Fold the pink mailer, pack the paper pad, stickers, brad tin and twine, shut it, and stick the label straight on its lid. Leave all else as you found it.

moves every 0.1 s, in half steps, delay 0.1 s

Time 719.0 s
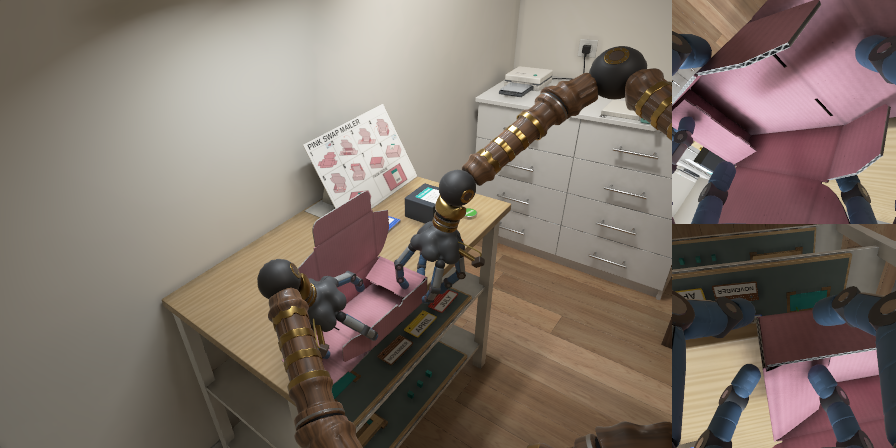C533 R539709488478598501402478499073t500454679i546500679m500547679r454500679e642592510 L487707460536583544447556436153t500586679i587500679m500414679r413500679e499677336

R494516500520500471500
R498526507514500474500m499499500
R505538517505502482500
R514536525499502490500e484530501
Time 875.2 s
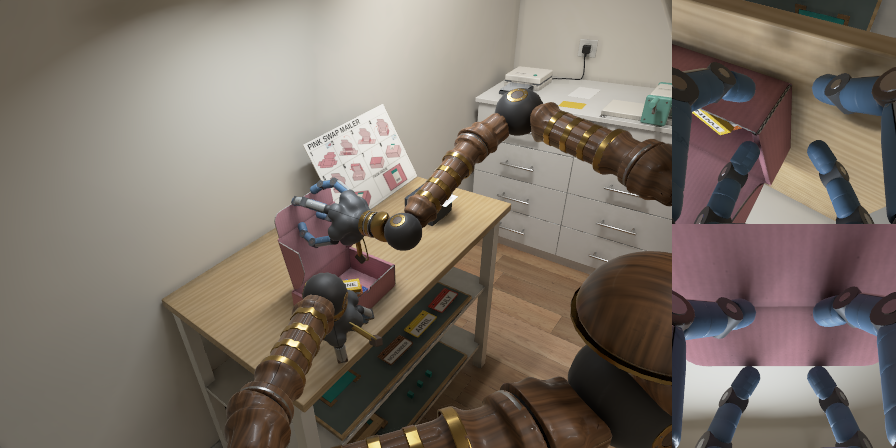C533 R471662512424508564450430449076t500455678i546500678m496551680r449504680e600617526 L483708456499584555515554418074t500546679i546500679m500453679r454500679e466635316

R503574500497500497500r507494498e488542495 Lm499510499
R504586499493500493500t500503499i495500499m510485496r515490496
R510592496493500490500t500507497i490500497m515475494r525485494 Lm500511498
R506544500t500509496i486500495m505480494r519495494
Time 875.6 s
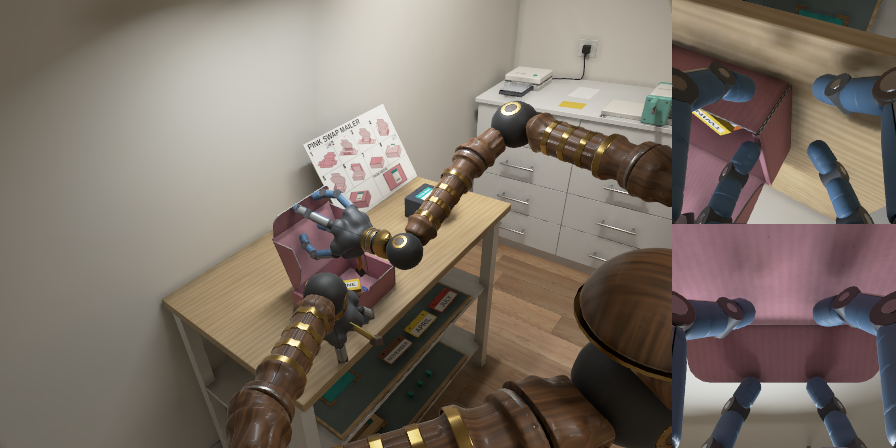C533 R472676511424509564450429450071t500457678i544500678m498547678r453502678e599626525 L483708456499583555515555418074t500546679i546500679m500453679r454500679e466635315

Rt500495502i505500502m501502502r498499502 Lm499511498
Rt500491503i509500503m500508503r493500503
R503498500t500489504
Rt500492503r496500501 Lm499511498
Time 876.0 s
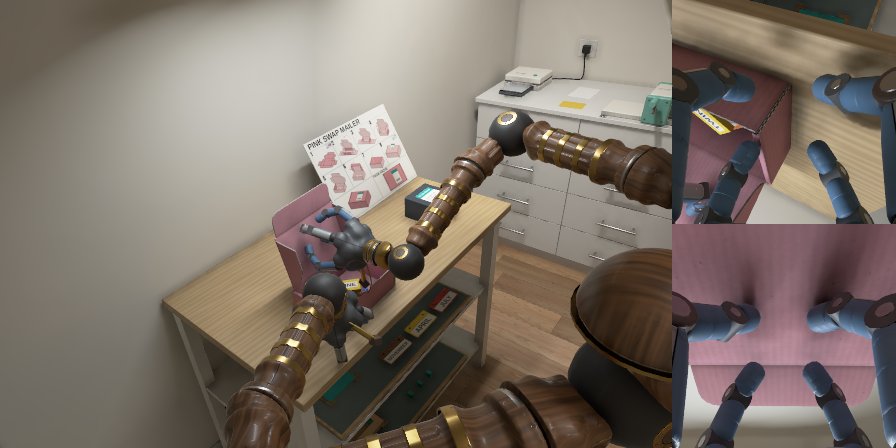C533 R472679511424510564449430450068t500456678i543500678m500544678r456500678e599627525 L483708456499583555515555418073t500546679i546500679m500453679r454500679e466635315

hold
hold
Lm499512498
Rt500498500
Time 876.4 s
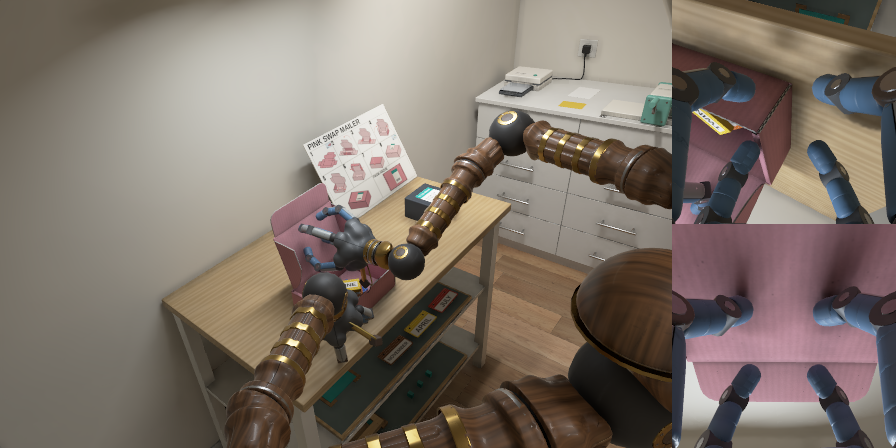C533 R472679511424510564448430451074t500452680i546500679m500546679r454500679e599627525 L483708456499583555515555418073t500546679i546500679m500453679r454500679e466635316

Rt500499500
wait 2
R528476477493498493500t500500499e511472506 Le496500517
R552452456487498485500e526444514
R552438459481500479500t500501499e530436513
R537440472479502476500t500502500e526436509 Lm498512498
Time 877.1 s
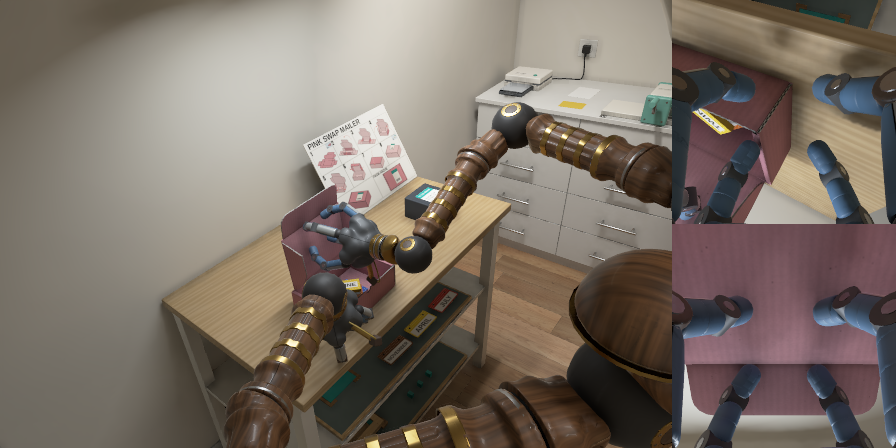C533 R479673505425520563444431455074t500452679i546500679m500546679r454500679e603617527 L483708456499583555515555418073t500546679i546500679m500453679r454500679e466635315

R524442481477500475500e527436506
R516444485479500473500e524434503
R513446491479500473500e521440500
R507448493477500475500 Lm499513497
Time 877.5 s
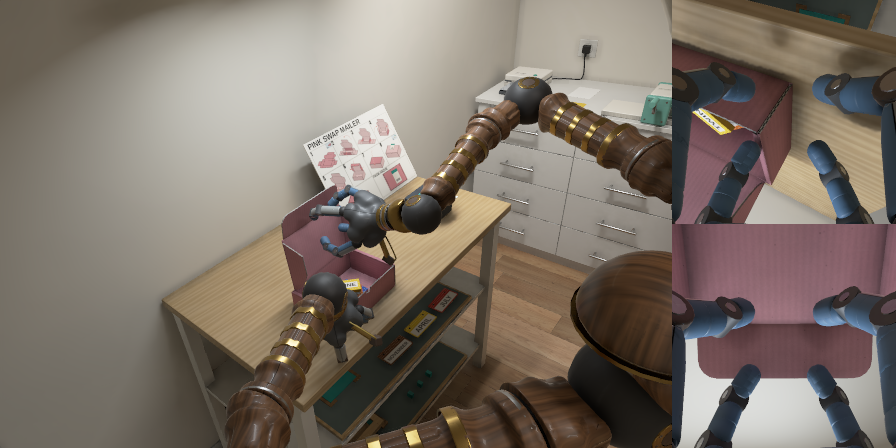C533 R484662501431544558431437466072t500454679i546500679m500546679r454500679e608603528 L483708456499583555515555418073t500546679i546500679m500453679r454500679e466635315

R501454501476500473500
R492460509477500472500
R488460513479500473500
R487464512480500478500e491474487
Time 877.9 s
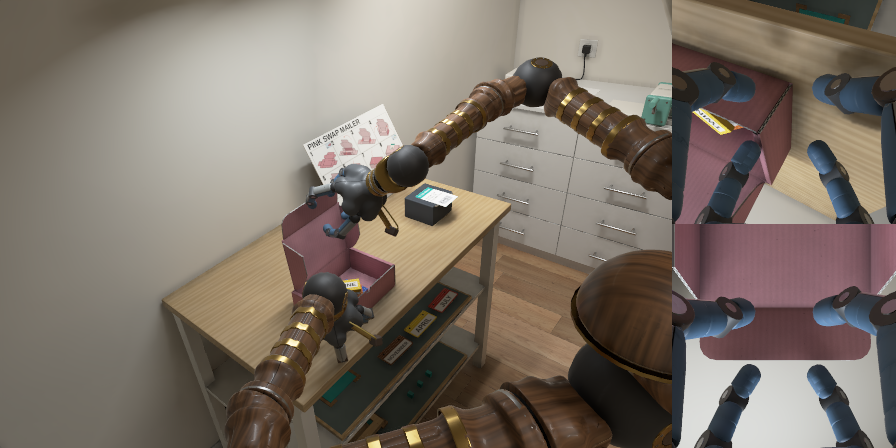C533 R484653501443566549419447476072t500454679i546500679m500546679r454500679e609595526 L483708456499583555515555418073t500546679i546500679m500454679r454500679e466635316

R493476507487500485500
L503514497
hold
hold
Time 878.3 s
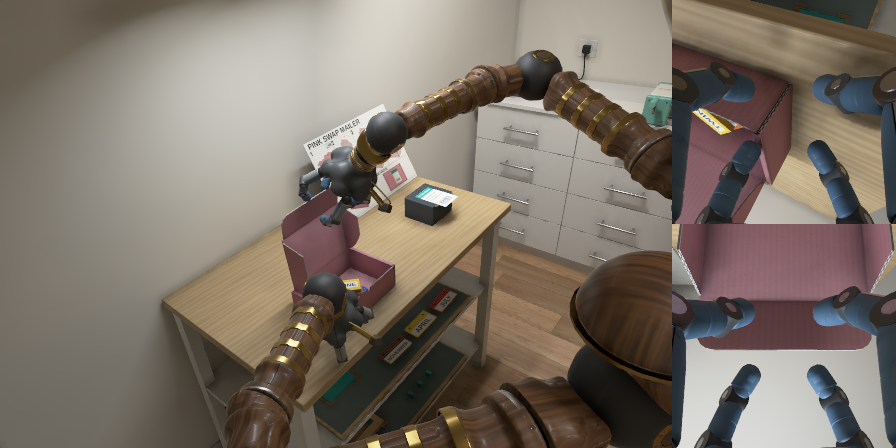C533 R482650502449574543414453480072t500454679i546500679m500546679r454500679e608593525 L483708456499583555515555418073t500546679i546500679m500454679r454500679e466635315

hold
hold
R470500527 Lm500512497
R443506551
R445526549e471528494
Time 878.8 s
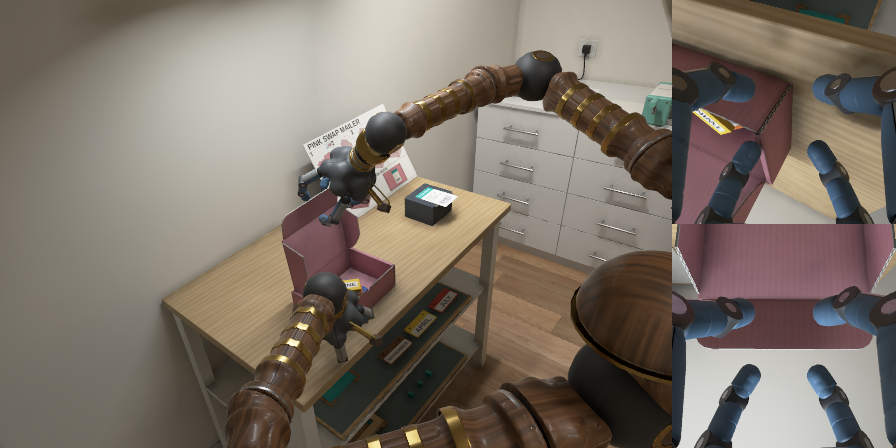C533 R478650506449574543414453480072t500454679i546500679m500546679r454500679e605595524 L483708456499583555515555418073t500546679i546500679m499454679r454500679e466635316

R463542536e475530496
R479552522e486536502 Lm500512498
R489556512e490538504
R495538507
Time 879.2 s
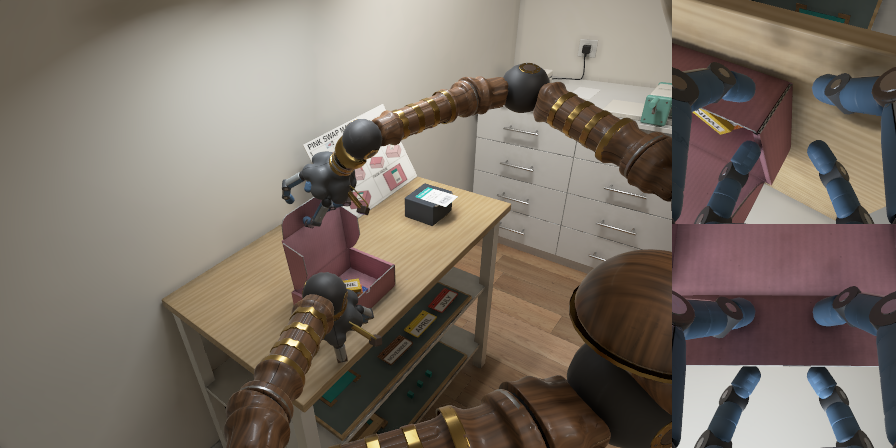C533 R470660513449575543414453480072t500454679i546500679m500546679r454500679e602602524 L483708456499583555515555418073t500546679i546500679m500454679r454500679e466635316

hold
hold
hold
R504506499509500513500
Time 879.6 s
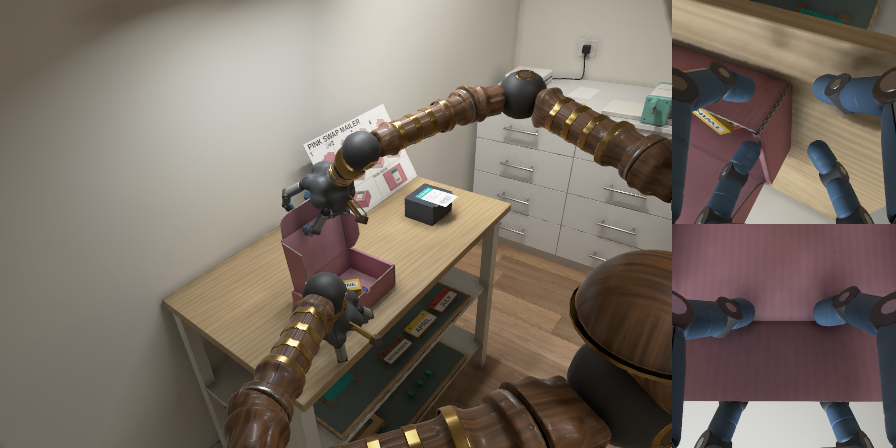C533 R470663514449574543414453480072t500454679i546500679m500546679r454500679e601603524 L483708456499583555515555418073t500546679i546500679m500453679r454500679e466635316

R506512497519500524500 Lm500513498
R506514497521500527500
R506512500524500527500e504524507
R506514497524500527500e498528504
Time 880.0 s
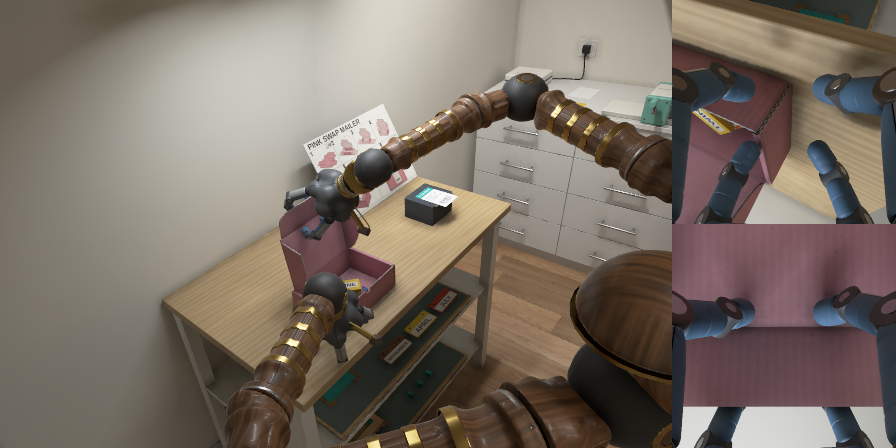C533 R470664513438559552423443473072t500454679i546500679m500546679r454500679e604607526 L483708456499583555515555418073t500546679i546500679m500454679r454500679e466635315

R506516497523500528500e500536506
R506518497523500528500e496544504
R506522497524500527500e490550501
R506526497524500527500i501499501m502498500r502498500e489554499
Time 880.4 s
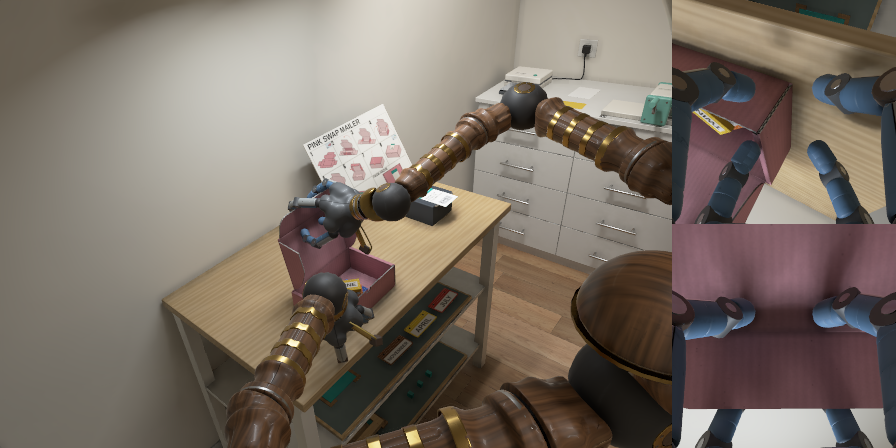C533 R470666513428535560435434462074t500454679i545501678m498548679r452502679e604614527 L483708456499583555515555418073t500546679i546500679m500453679r454500679e466635316

R507532496521500527500m503498500e486558496 Lm501513497
R512544492519502524500i501499501m504497500r504497499e483564496
R516556488516502518500m505496500r505496499e483564493 Lm501514497e496492517
R521560484509500510500e488556492
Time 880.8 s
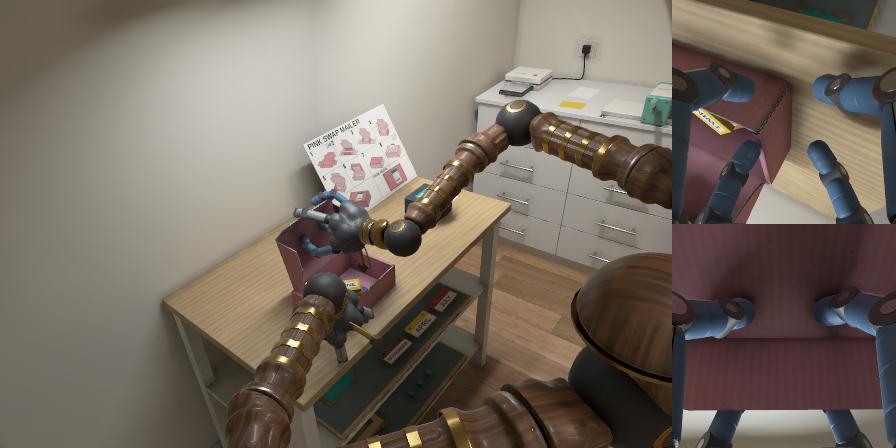C533 R472672511424513564448430452074t500454679i546500679m499548679r452502679e601626526 L483708456499583555515555418073t500546679i546500679m500454679r454500679e466635316

R521556484504500504500m504496500e492544494 Lm500513497
R515540489i500500499m506493498r507494498
Rm507492498r509493498
R504516502m509490497r511492497
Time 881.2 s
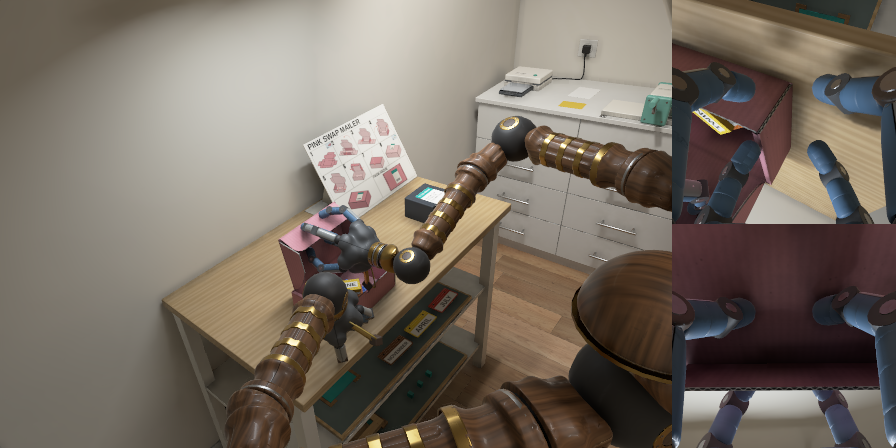C533 R475679509423507564451429449078t500454679i546500679m496552681r448505680e600631526 L483708456499583555515555418073t500546679i546500679m500454679r454500679e466635316

Rm509489497r512491497
Rm508489496r512492496
hold
Rm504493497
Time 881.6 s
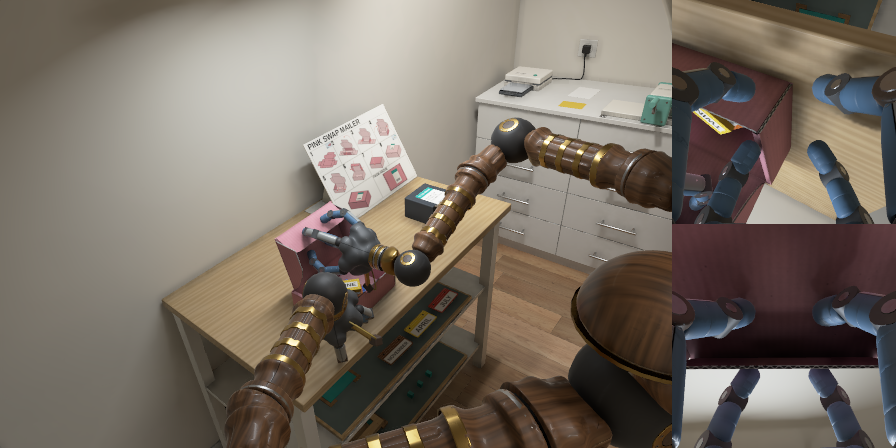C533 R475680508423507564451429449071t500454679i546500678m502545678r455498678e600632526 L483708456499583555515555418073t500546679i546500679m500454679r454500679e466635316

hold
Rm501496499r504498499
Rm500497500
R506488500496500496500m500498500r503499500 Lm500513496
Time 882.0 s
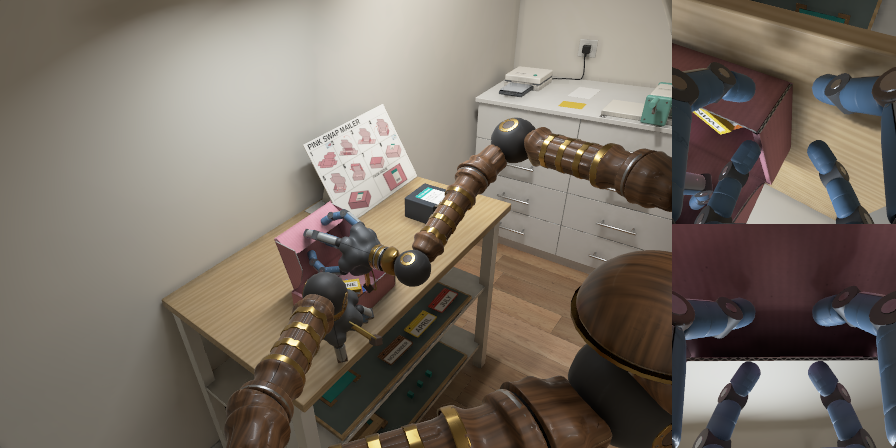C533 R475680508423508564451429449069t500454679i546500678m504543677r457497677e600632526 L483708456499583555515555418073t500546679i546500679m500454679r454500679e466635316

R515448492489500488500m499499500r502500500e515452511
R524416484484502479500r501501500e522422513 Le496496517
R531420478479502473500m497503501r499501501e526418511 Lm500513497
R532434476476500470500m497504501r496502501e525430507
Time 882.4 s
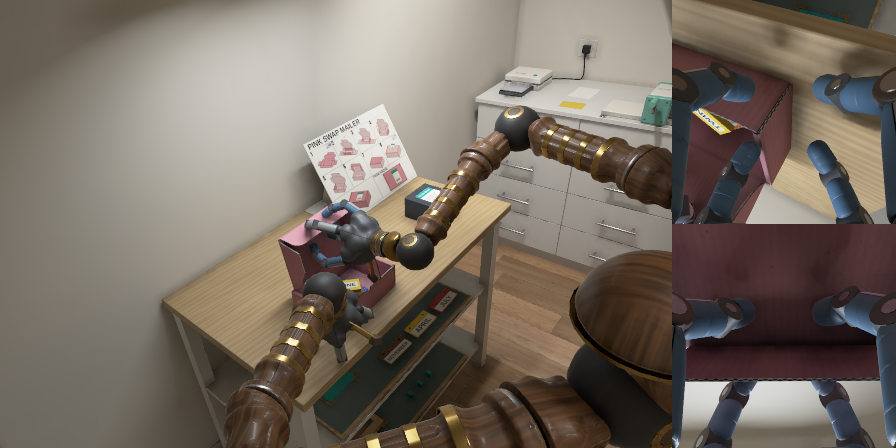C533 R479669506425521563443431455068t500454679i546500678m503542677r459497677e605618528 L483708456499583555515555418073t500546679i546500679m500454678r454500679e466635316

R528444477476500470500r495502501e524436506
R522452483475500472500e516446499
R513464491475500472500e511456498 Lm501513498
R504472499476500470500e503466495
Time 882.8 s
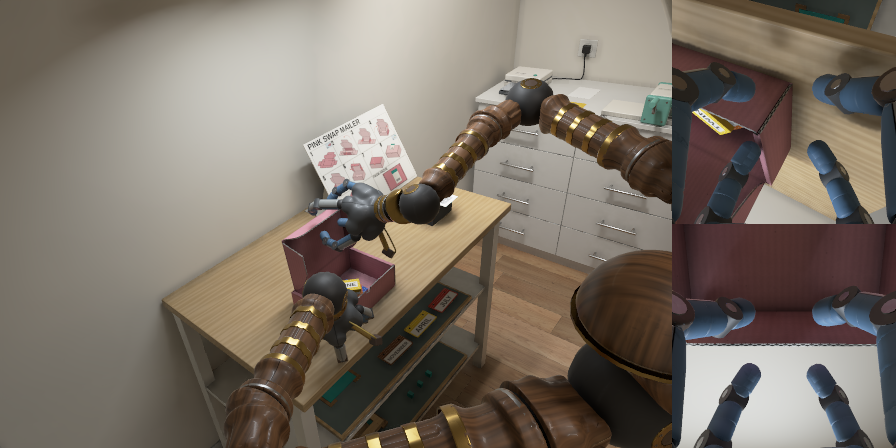C533 R484659501432547557429438467071t500454679i546500678m500545678r455499679e609606529 L483708456499584555515554418073t500546679i546500679m500454678r454500679e466634316

R500476503477500472500e499470493
R500478503476500473500e495474491
R498476504476500473500
R497476505475500472500
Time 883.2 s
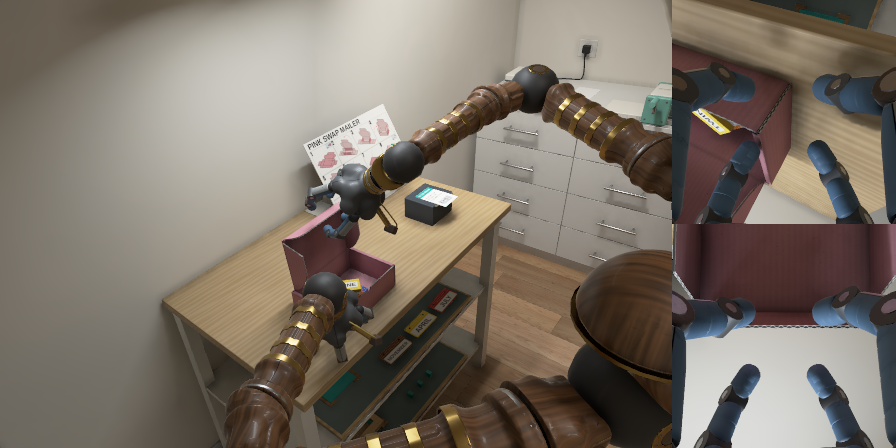C533 R484655501445569546417449477071t500454679i546500678m500545678r454499679e609600527 L483708456499583555515554418073t500546679i546500679m500454679r454500679e466634316

R494480508475500472500 Lm500514497
R490486509477500472500
R485494513477500472500
R482496516476500473500e456502475
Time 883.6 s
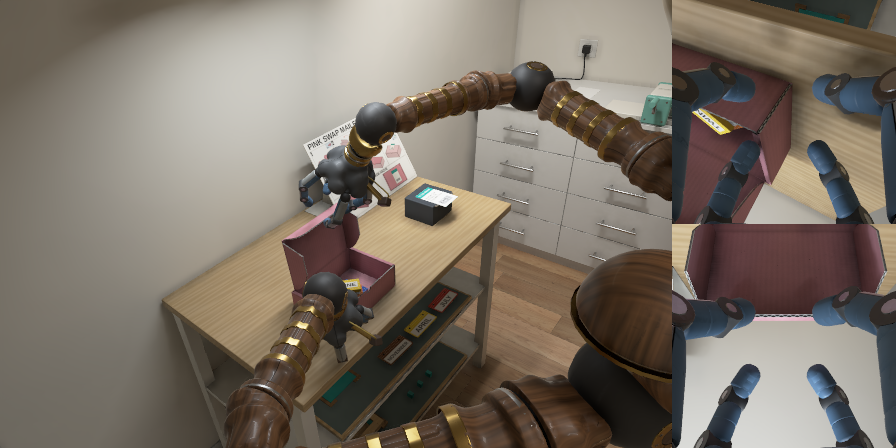C533 R483652502462587532407465485071t500454679i546500678m500545678r454499679e602599524 L483708456499583555515555418073t500546679i546500679m500454679r454500679e466634316

R482498519477500475500
R482498519479500473500
R481500517477500472500
R481500517479502473500
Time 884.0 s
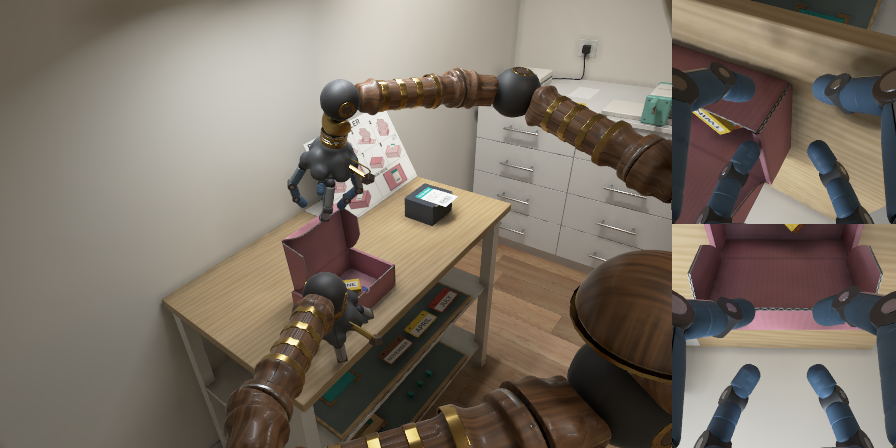C533 R479652506482597515402483490071t500454679i546500678m500545678r454499679e591601516 L483708456499583555515555418073t500546679i546500679m500454679r454500679e466634316

R481500517480502475500
R483500518483500478500
R492500509489500488500
hold
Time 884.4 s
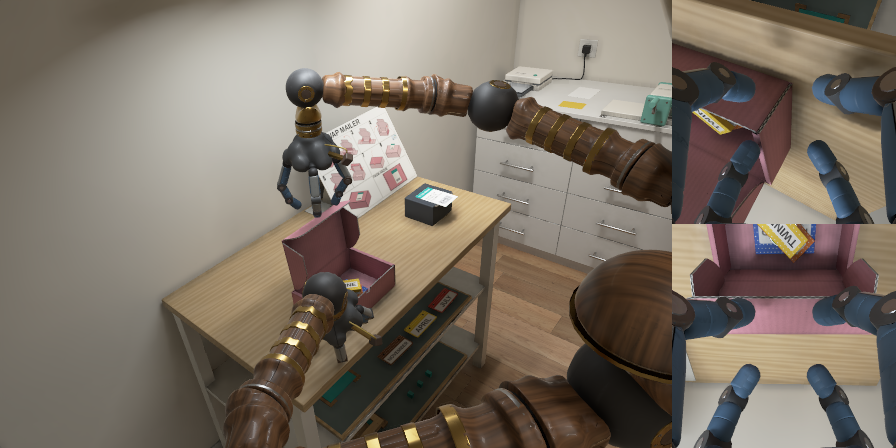C533 R475652508500600500400500491071t500454679i546500678m500545678r454499679e578603506 L483708456499583555515555418073t500546679i546500679m501454679r454500679e466634316

hold
hold
R501498501
R498510504
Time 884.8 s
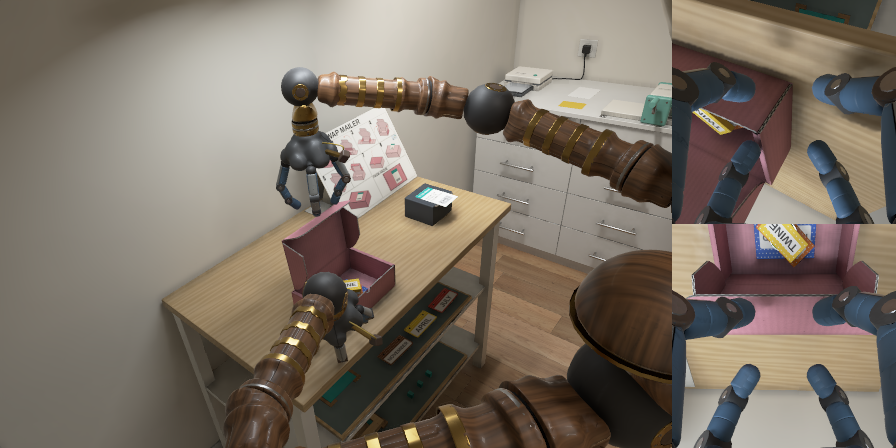C533 R475652509500600500400500491071t500454679i546500678m500545678r454499679e578603506 L483708456499583555515555418073t500546679i546500679m500454679r454500679e466634316

R494530508
R498540504e490518498
R510536496
R521526487
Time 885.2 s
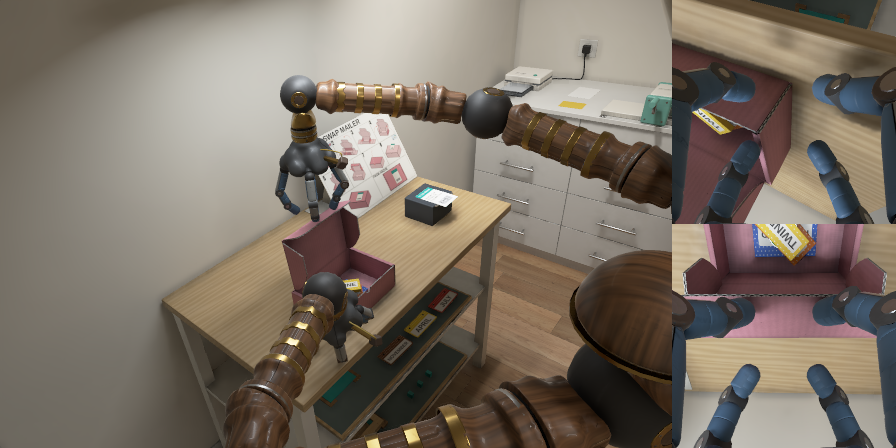C533 R474659509500600500400500491071t500454679i546500678m500545678r454499679e579606507 L483708456499583555515555418073t500546679i546500679m500454679r454500679e466634316

R524524484
R518518487
R509510495
hold
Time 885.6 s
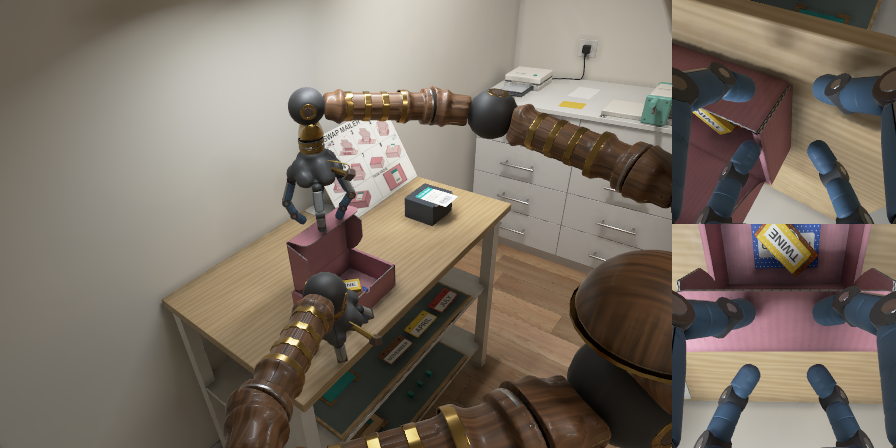C533 R478663506500600500400500492071t500454679i546500678m500545678r454499679e582608511 L483708456499583555515555418073t500546679i546500679m500454679r454500679e466634316

R503500500
hold
R506506497
R509518495
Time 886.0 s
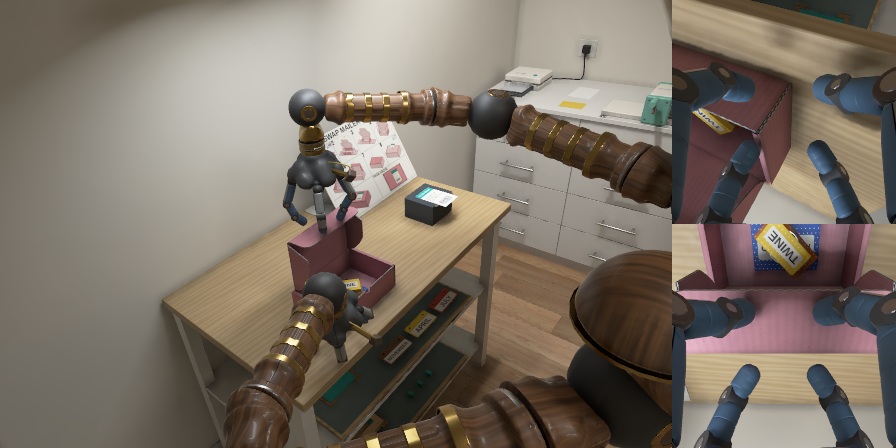C533 R478663506500600500400500491071t500454679i546500678m500545678r454499679e582608511 L483708456499583555515555418073t500546679i546500679m500454679r454500679e466634316

R512528492
R512530492
R513528491i501500501e507510507
R519526488e509512510
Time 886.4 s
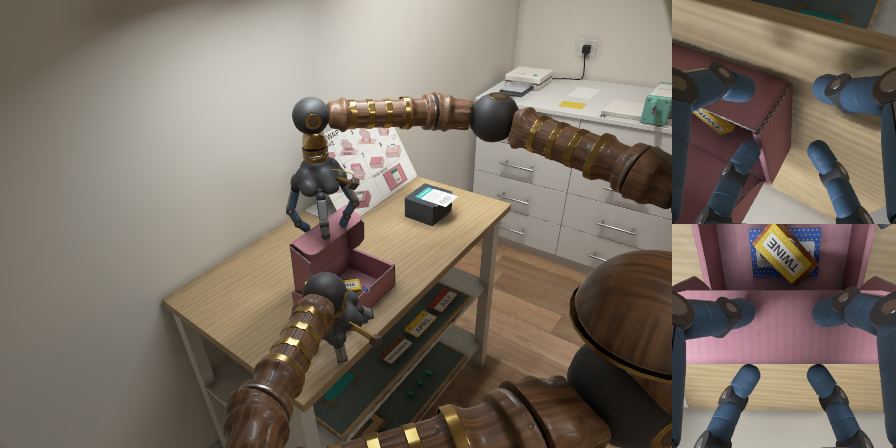C533 R480669505500600500400500492071t500454679i545500678m500545678r454499679e584611514 L483708456499583555515555418073t500546679i546500679m500454679r454500679e466634316

R521524487e507514510 Lm499514498
R522524486
R518516487
hold
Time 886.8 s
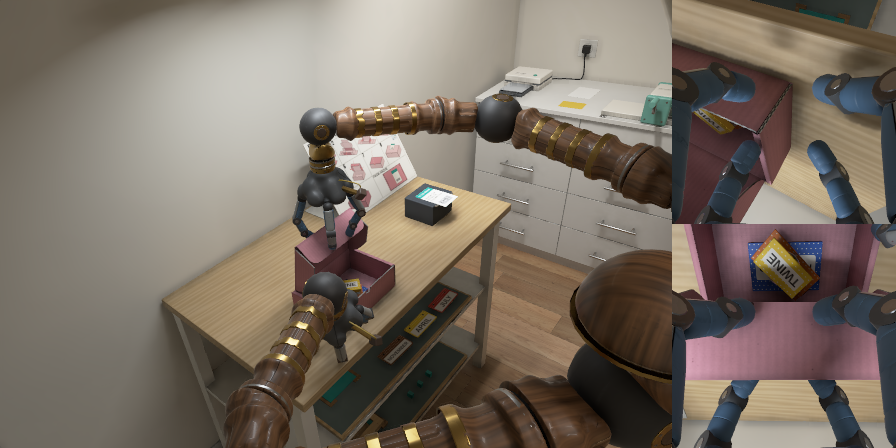C533 R484674501499600500400499491072t500454679i546500679m500545678r454500679e588613517 L483708456499583555515555418072t500546679i546500679m500454679r454500679e466634316

Ri500501501m500501501 Lm500514497
hold
Rm501501501
R509506495501500501500m501500500
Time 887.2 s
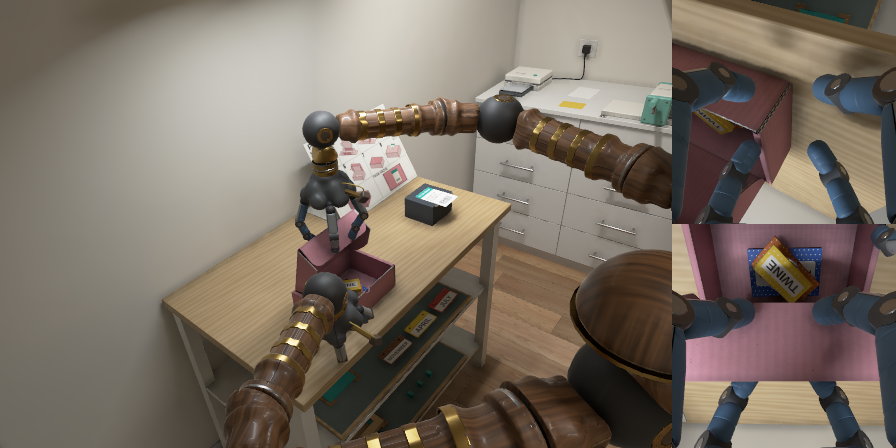C533 R484674501500600500400499491073t500454679i546499679m500547679r454500679e588613517 L483708456499583555515555418072t500546679i546500679m500454679r454500679e466634316

R519518485505500506500 Lm500514496
R529526479511500512500i501502500
R532530476513500515500m500499499
R532532476513500515500r501500501e540508526
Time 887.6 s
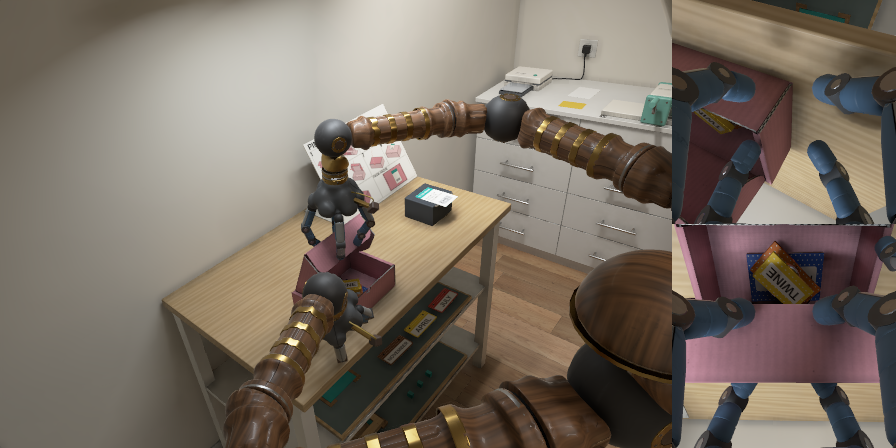C533 R489679497492599507401492491073t500454679i547500679m500547679r453500679e595615522 L483708456499583555515555418072t500546679i546500679m500454679r454500679e466634316

R530534476513502515500e531504520
R524526481509502513500i499502500m501498500
R513514491i498502499r502499500 Lm500513496
R504504499500500500500m502498500
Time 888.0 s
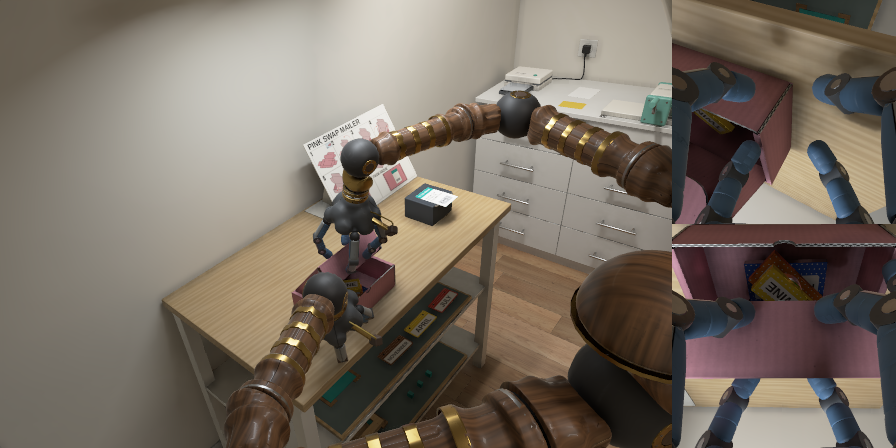C533 R493684494483597514402484491073t500454679i548500680m499547679r453502680e601615526 L483708456499583555515555418072t500546679i546500679m500454679r454500679e466634316

Ri497502499r503498499
Ri496502499m502497500
Rr503498499 L499502490
Ri495502499r503497499 L488478478490500498500
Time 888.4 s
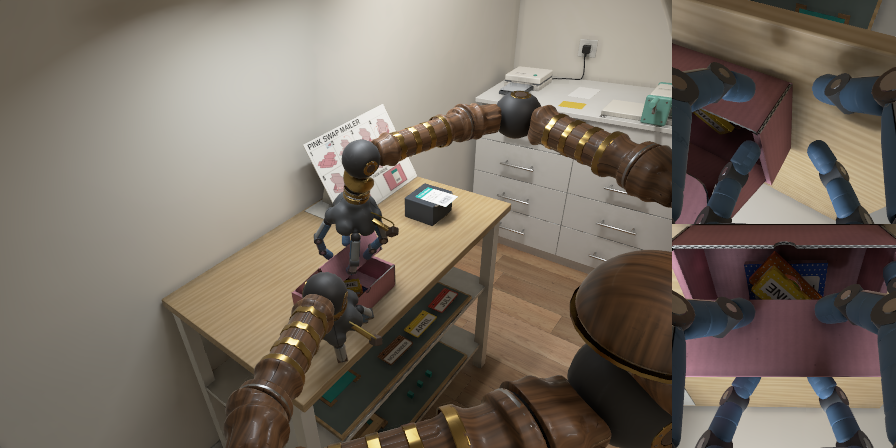C533 R493684494483598514402484491073t500454679i548500679m499547679r453501679e601615526 L483708455499584555515554417072t500546679i546500679m500454678r454500679e466634315

R507512496504500504500 L475456460482502500500m499513497
R518528487512500513500i495502499m502498499r502498499 L466440444473504503500m500498501
R525542483515500519500 L463438434467506502500m500490503
R524546484515500519500i495502498 L460438434463508501500m500489503
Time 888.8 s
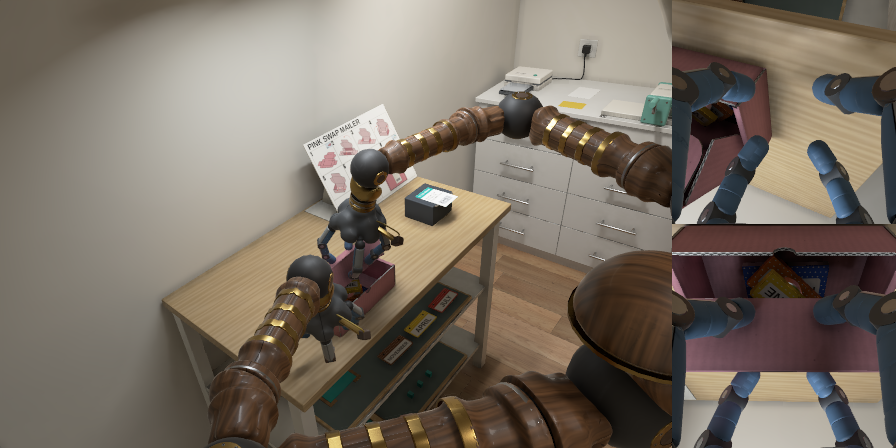C533 R495689492475594521403477489072t500454679i547500679m500545679r455499679e604617528 L476698444499592540513540409065t500546679i546500679m500462677r454500679e467618313

R521542484512500513500e512516508 L467452449469506501500m500492502e503428516
R522534483e505512503 L486476475e501466513
R522520483497500497500m501499500e501510501 Le499490511
R522504483492502491500i497503500
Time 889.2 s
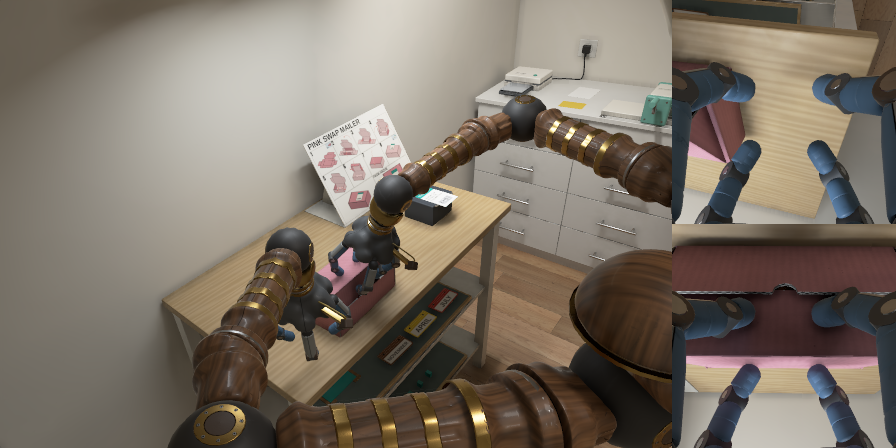C533 R499696488470592526405472487072t500454679i544501678m500546679r455499678e606620529 L471692437500596527510527404072t500546679i546500679m500454679r454500679e467609314

R519498485487502485500i500500501m501499500r501500500
R513498491481500479500i503499501
R507502496477498475500i503498501 L503498500
R504506499477500472500
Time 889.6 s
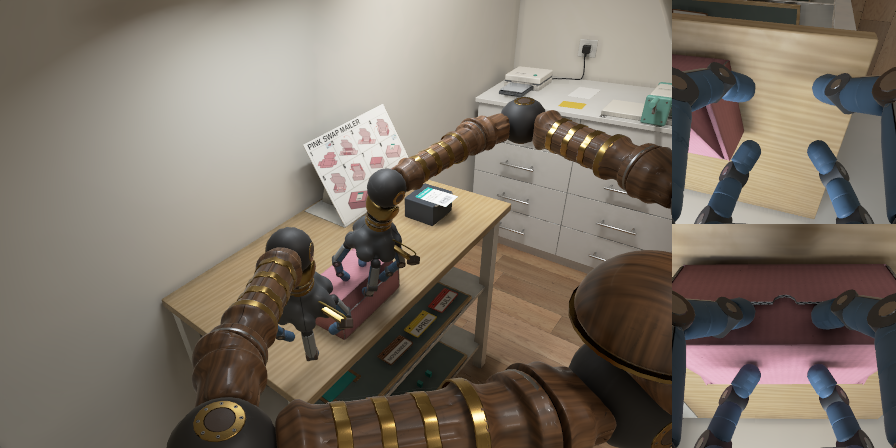C533 R503696486484598514402485490072t500454679i545501679m500546679r454500679e604621528 L471692436500596527510527404072t500546679i546500679m500454679r454500679e467609314

R503512500480500475500e470514484
R501518499484500482500r500500501
R503524500489500488500m501500500r499500500
R503528500493500493500
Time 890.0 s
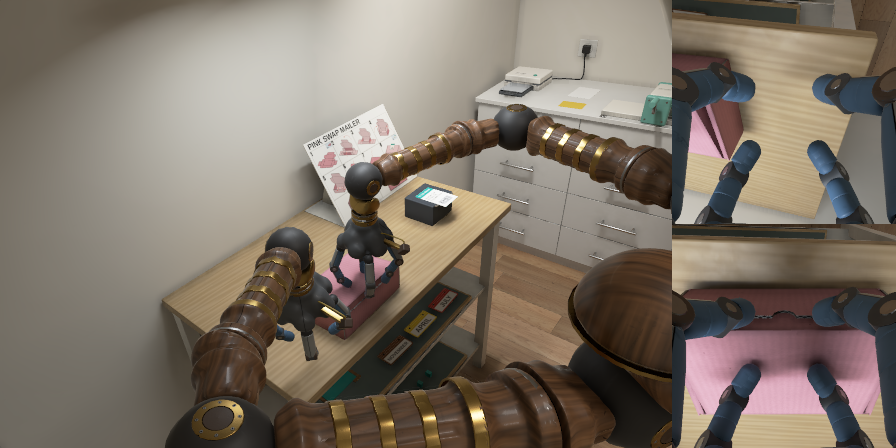C533 R503700485498600501400498492071t500454679i545500679m501545679r455500679e600625526 L471692437500596527510527404072t500546679i546500679m500454679r454500679e467608314

R503522500m499501500r499500500
R503512500
hold
hold
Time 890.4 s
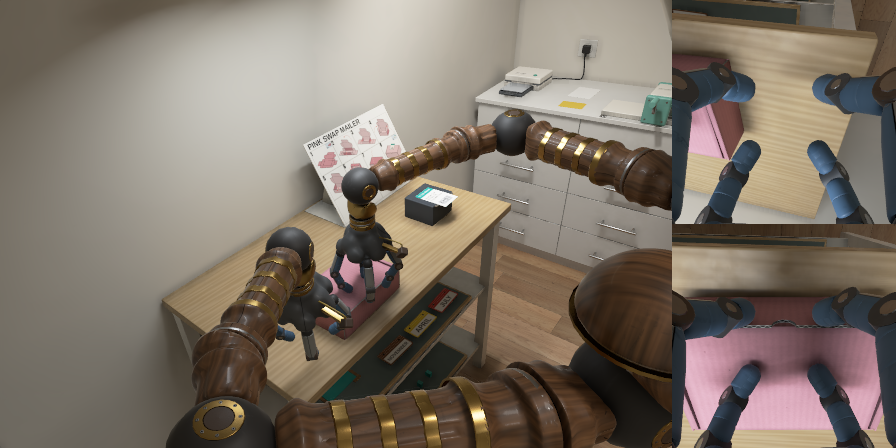C533 R503702485499600501400499491071t500454679i545500679m501545678r454500678e600627526 L471692436500596527510527404072t500546679i546500679m500454679r454500679e467608314

Rm499501501
Rm499502501r499500501
Rm498502501
L503498503
Rm498502502
Rm498503502
Rr499501502
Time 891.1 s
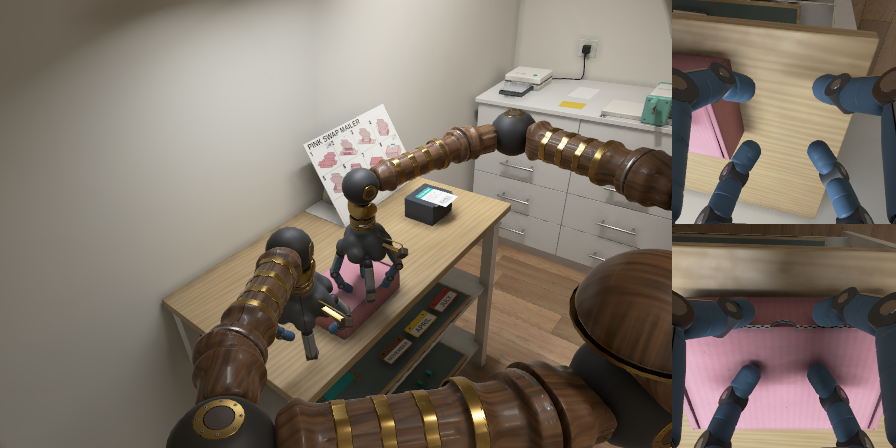C533 R503702485499600501400499491071t500454679i545500679m500545679r454500679e600627526 L471692437500596527510527404072t500546679i546500679m500454679r454500679e467608315

hold
R504502502t500503500i497500500m499499501r502501501
R510480502503502503500t500508500i491500500m499492500r507500500
R521456505508502509500t500512500i488500500m500487500r513500500e526472514
R546444512515500519500t500512500i488500500m500486499r514500499e554458527
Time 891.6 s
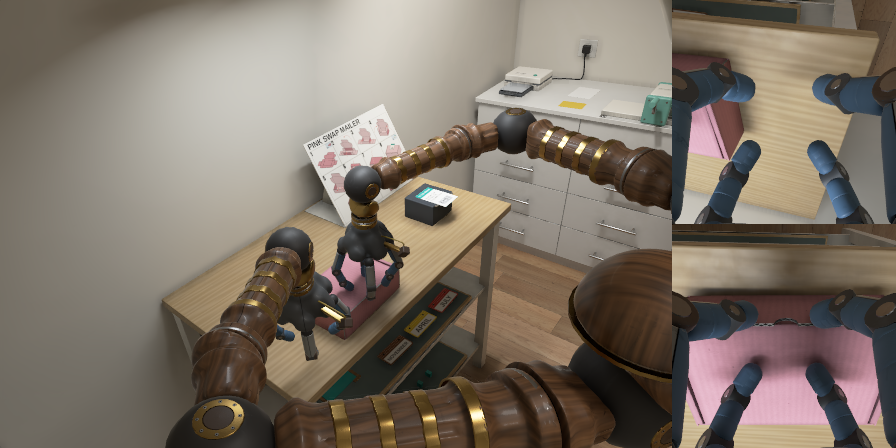C533 R505698486496600504400496492058t500461679i539500679m500539679r460500679e602623527 L471692437500596527510527404072t500546679i546500679m500454679r454500679e467609315

R571450522520500525500t500512500i487500500m500487500r513500500e586456539
R583456527521500527500t500502499i496500498m500496498r504500498
R583460530521500527500t500506497i491500496m500491496r509500496
R583466536519500521500t500503500i497500500m500497500r504500500
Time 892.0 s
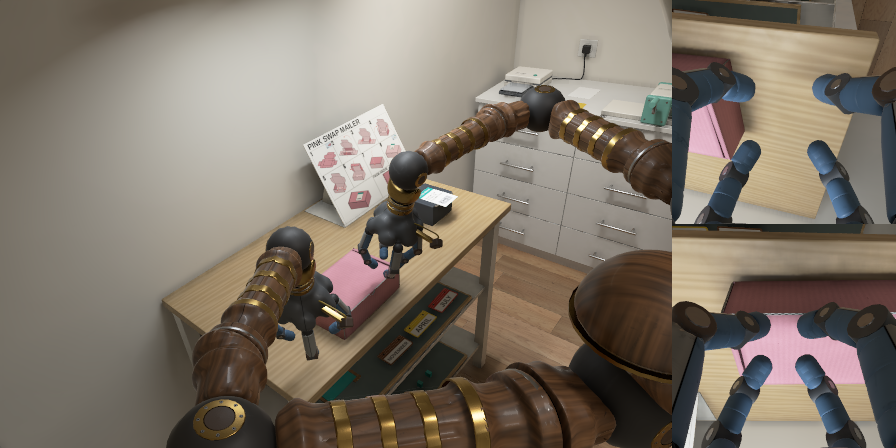C533 R520688492476595520403478490038t500470678i528500677m500528677r471500677e624615535 L471692437500596527510527404072t500546679i546500679m500454679r454500679e467609314

R586474539515500516500t500504499i495500499m500495499r505500499e604482523
R590482543512500513500t500505498i492500497m500492497r507500497e610488517
R593486543509500510500t500500501i500500501m500501501r500500501e617494514
R592488546508500509500t500500501i500500501m500500501r501500500e617498505
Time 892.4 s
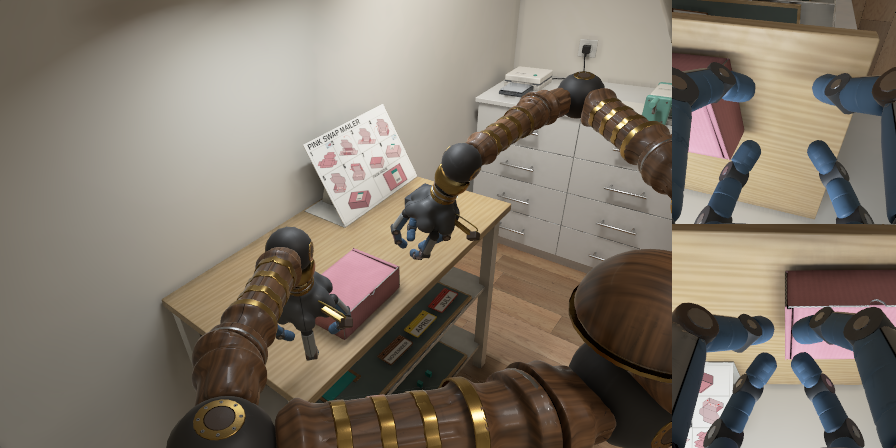C533 R539683501465589529406468487026t500476677i521500676m500521676r478500676e649612540 L471692437500596527510527404072t500546679i546500679m500454679r454500679e467609314

R584488543508500509500t500502500i497500499m500497499r504500499e612500499 L503498500
R552494526t500500501i503500501m500502501r498500501e567502497
R519498507t500499501
hold
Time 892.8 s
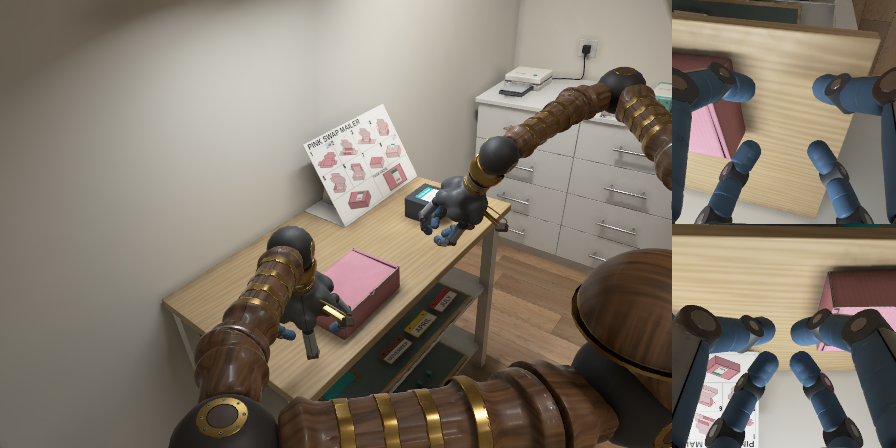C533 R551682507461587532408464486029t500475678i524500678m500524678r476500677e666612540 L472692437500596527510527404072t500546679i546500679m500454679r454500679e467609315

hold
hold
R501498499
Lt500496501i499500501m500500501r501500501
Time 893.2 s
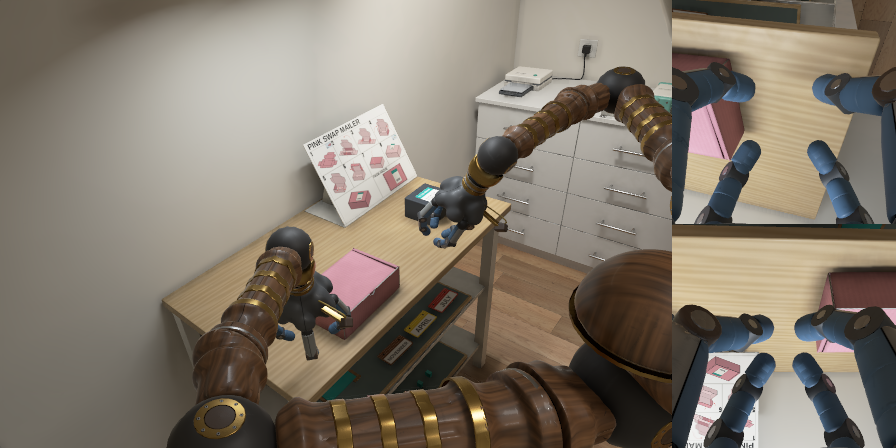C533 R550682507462587532408465486031t500474679i526500678m500525678r475500678e665611539 L471692437500596527510527404072t500546679i546500679m500454679r454500679e467609315

Lt500480502i492498503m500504505r508499503
Lt500455496i491496509m500509509r509498509
Lt500436483i489495509m499512508r511497509
Lt500444477i491496506m499512505r509497506
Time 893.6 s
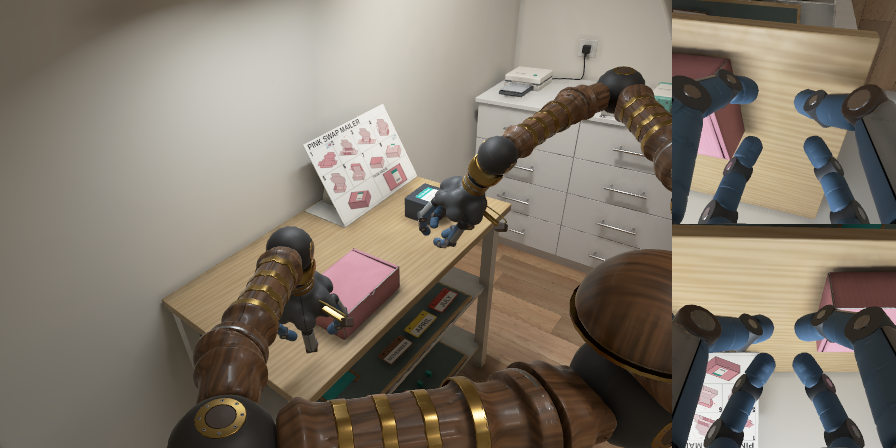C533 R550682507462587532408465486031t500474679i526500678m500525678r475500678e665611539 L471692437500596527510527404026t500504677i540497687m500459688r460498687e467609315

Lt500467482m499508501
Li494499500m500506500r506499500
Li497500500m500503500
Lt500497498r502500500
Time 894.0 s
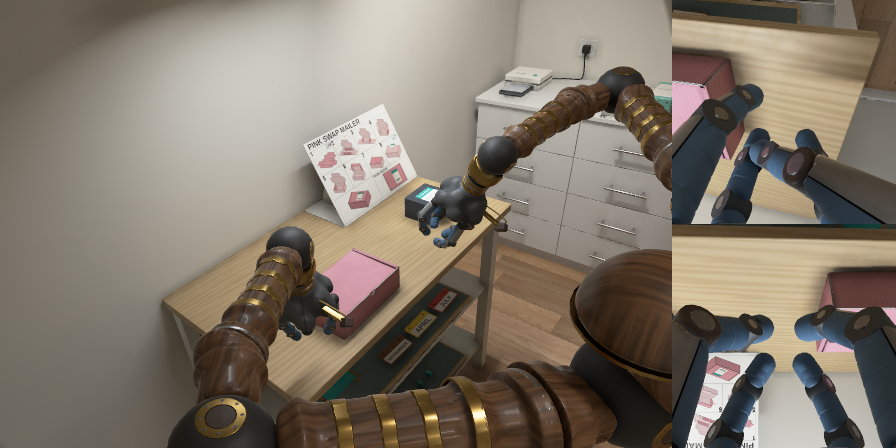C533 R550682507462587532408465486031t500474679i526500678m500525678r475500678e665611540 L471692437500596527510527404000t500473661i533494689m499465690r468496689e467609315

R501498499501500501500 Lm500500501
R503500503503500500500 Lm500502500
R501500510506496500500 Lm500504499
R499500517508494500500 Lt500498498m500504499
